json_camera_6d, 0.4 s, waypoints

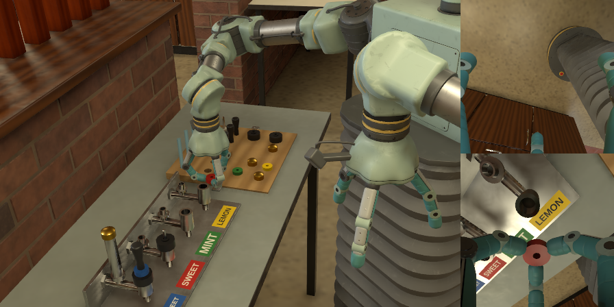R -43 67 1325, 7 86 51, 99 0 -13, 25, tips 0 -21 132, 17 10 132, -18 9 132. L 210 99 781, 7 86 51, -50 -41 76, 142, tips 0 82 147, 71 -41 147, -71 -41 147. Base. Camera 849, -6 -86 -51
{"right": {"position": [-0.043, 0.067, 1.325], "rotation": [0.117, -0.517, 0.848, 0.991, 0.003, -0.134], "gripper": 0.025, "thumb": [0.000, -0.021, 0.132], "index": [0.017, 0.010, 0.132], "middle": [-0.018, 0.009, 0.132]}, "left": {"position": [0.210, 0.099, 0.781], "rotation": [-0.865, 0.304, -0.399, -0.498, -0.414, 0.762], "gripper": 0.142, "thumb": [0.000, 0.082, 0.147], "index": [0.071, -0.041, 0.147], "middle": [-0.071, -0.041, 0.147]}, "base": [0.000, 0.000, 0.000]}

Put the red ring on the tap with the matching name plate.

{"right": {"position": [-0.102, 0.108, 1.236], "rotation": [0.077, -0.514, 0.854, 0.995, -0.017, -0.100], "gripper": 0.010, "thumb": [0.000, -0.020, 0.132], "index": [0.015, 0.008, 0.131], "middle": [-0.015, 0.008, 0.130]}, "left": {"position": [0.210, 0.099, 0.781], "rotation": [-0.865, 0.304, -0.399, -0.498, -0.415, 0.762], "gripper": 0.142, "thumb": [0.000, 0.082, 0.147], "index": [0.071, -0.041, 0.147], "middle": [-0.071, -0.041, 0.147]}, "base": [0.000, 0.000, 0.000]}
